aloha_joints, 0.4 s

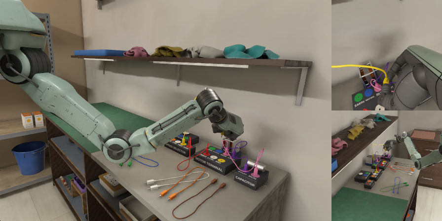R joints 46 44 83 36 -88 21, 699 -378 173, 39 54 -75, 77 -64 -5, 0, tips 24 42 128, 24 68 131, 9 54 75, -13 52 67. Torso joints 501. Base. Camera -25 -810 468, 65 72 -25, 75 -66 3
[0.796, 0.761, 1.441, 0.628, -1.528, 0.366, 0.00, 0.024, 0.042, 0.128, 0.024, 0.068, 0.131, 0.009, 0.054, 0.075, -0.013, 0.052, 0.067, 0.501, 0.000, 0.000, 0.000]

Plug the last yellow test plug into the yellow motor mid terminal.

[0.806, 0.686, 1.249, 0.681, -1.314, 0.364, 0.00, 0.025, 0.055, 0.122, 0.027, 0.055, 0.123, 0.008, 0.054, 0.075, -0.013, 0.052, 0.067, 0.501, 0.000, 0.000, 0.000]
